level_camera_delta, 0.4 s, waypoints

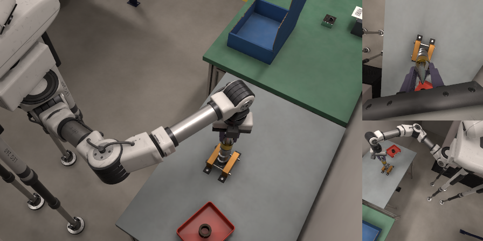R 144 925 509, 0 100 1, 100 0 -7, 30. Base. Camera 1932, 0 85 53, 100 0 0

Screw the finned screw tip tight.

R500500500500602501470 B500500500
